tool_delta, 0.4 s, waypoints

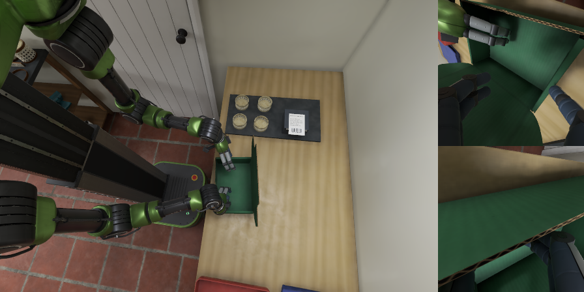R -51 1058 141, 24 87 43, -2 -44 90, 12, tips 0 -12 143, 12 17 146, -12 17 147. L -29 943 270, 33 76 -56, -5 61 79, 85, tips 0 65 143, 12 -37 146, -12 -37 146. Base. Camera 1881, -8 93 35, 100 9 0

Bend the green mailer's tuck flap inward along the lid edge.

R502498504500500500515t500485506i500500500m500500500 L468508472475448485476t500476502i500500500m500500500 B500500500
